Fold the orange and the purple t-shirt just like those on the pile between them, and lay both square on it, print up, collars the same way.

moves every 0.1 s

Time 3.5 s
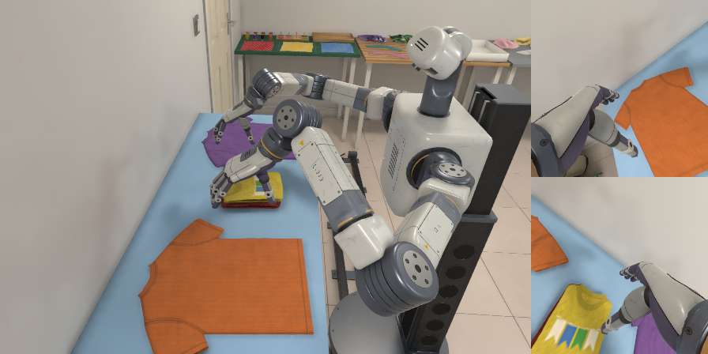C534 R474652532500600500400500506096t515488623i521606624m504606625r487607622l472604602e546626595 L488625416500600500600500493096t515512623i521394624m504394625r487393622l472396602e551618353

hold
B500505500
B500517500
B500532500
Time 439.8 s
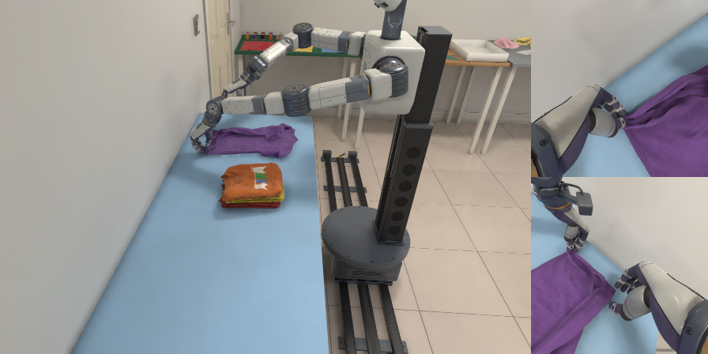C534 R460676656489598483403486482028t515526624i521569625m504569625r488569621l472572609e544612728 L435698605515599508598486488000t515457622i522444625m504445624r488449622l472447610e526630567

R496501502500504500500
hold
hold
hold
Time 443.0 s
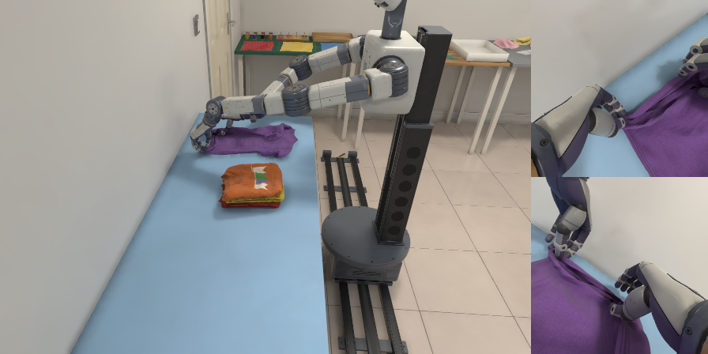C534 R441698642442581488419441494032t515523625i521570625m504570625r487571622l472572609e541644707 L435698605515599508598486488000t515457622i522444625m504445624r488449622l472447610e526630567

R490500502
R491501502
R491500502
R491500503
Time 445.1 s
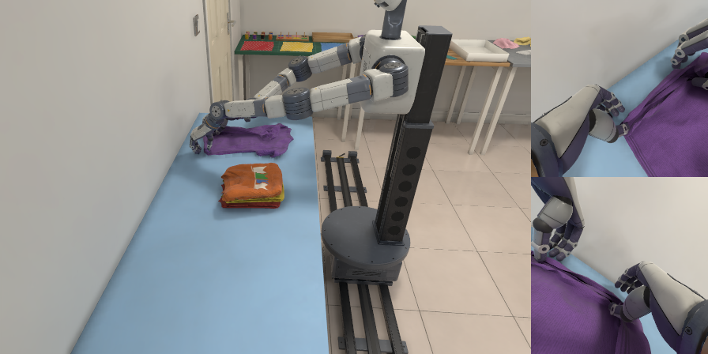C534 R435698644442581488419441494032t515523624i521570625m504570625r487571622l472572609e540645704 L433699605504599510599497488024t515472624i521433625m504434625r488435621l472432610e527631562

L497498500501500505500t500504500i500497500m500496500l501495500
L498494501500500504500t500506500i500495500m500494500r500493500l500494500
L498489500501500504500i500496500l500496500e501490490
L500483500501500504500r500497500
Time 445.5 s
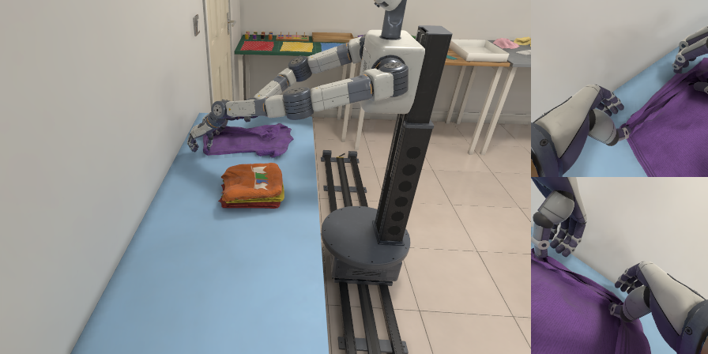C534 R435698644442581488419441494032t515523624i521570625m504570625r487571622l472572609e540645704 L432696605498599511599503488036t515479624i521427625m504427625r488427622l473425610e527629558

Rt499500500 L502479500500500503500
L507478500500501502500
L511479500500503501500
L516479500500505501500
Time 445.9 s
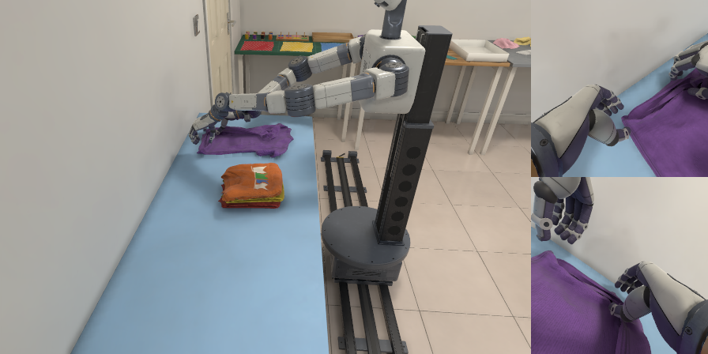C534 R435698644442581488419441494032t515523624i521570625m504570625r487571622l472572609e540645703 L435688605496599511599506486037t515479624i521427625m504427625r488426622l473424610e528623551

L520477501501506501500
L524480502501506501500
L525484502500506500500e508485477
Rt500501500 L528488502500506499500
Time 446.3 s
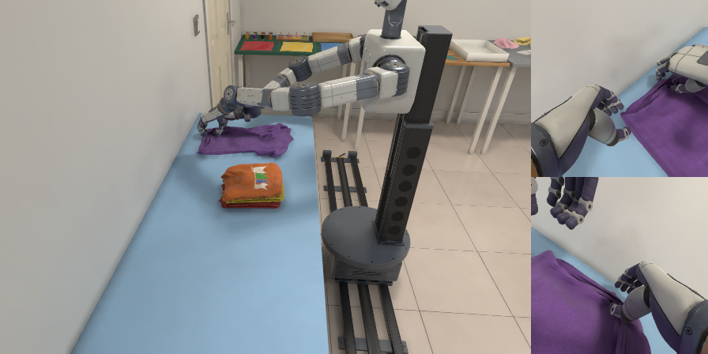C534 R435698644442581488419441494032t515523624i521570625m504570625r487571622l472572609e541644703 L445680606495599511597507477037t515479624i521427625m504427625r488426622l473424610e531618540

L530488503500506499500i500501500
L534491503500506499500
L535490504501506499500
Rt500499500 L536492504501506499500
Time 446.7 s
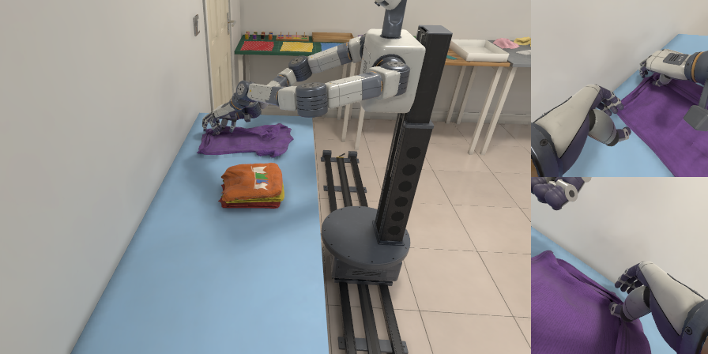C534 R435698644442581488419441494031t515524624i521570625m504570625r487571622l472572609e541644703 L459676607497599512595507469037t515479624i521427625m504427625r488426622l473424610e535615531

L536493505501507499500t500499500r500501500l500501500e510494482
L536496505500507498500m500501500e510492483
L536497506500506498500
L535498507500506498500
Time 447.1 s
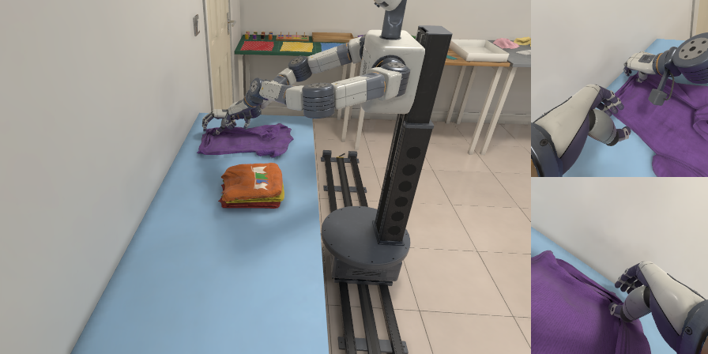C534 R435698644442581488419441494032t515523624i521570625m504570625r487571622l472572609e540645704 L474674610499599513592506461036t515479624i521428625m504428625r488427622l473425610e539612524

L534499508500506498500t500499500
L533501509500506497500
L533501510500506497500
L533501511499507497500e503496498
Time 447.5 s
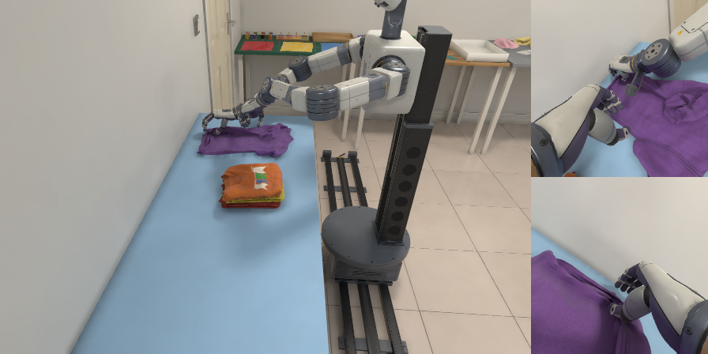C534 R435698644442581488419441494032t515523624i521570625m504570625r487571622l472572609e540645703 L488674613504599513588503453035t515478624i521428625m504428625r488427622l473425610e542613521

L533501512498507496500r500501500
L533501513498506496500t500495499i500502500m500501500
L532501514499506496500t499500500i500501500
L527502512499505496500t500501500
